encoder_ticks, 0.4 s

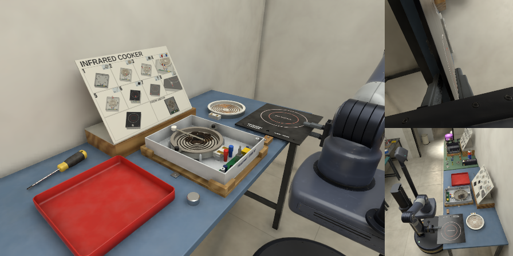R joints 97 71 113 84 90 -94, 248 -284 -2, 100 -2 0, 0 0 100, 26. Torso joints 461. Base. Camera 43 746 466, 56 -69 -45, -78 -63 0
3153,2856,3330,3001,3070,979,26,461,0,0,2048

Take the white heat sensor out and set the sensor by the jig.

3196,2854,3325,2958,3068,987,26,461,0,0,2048
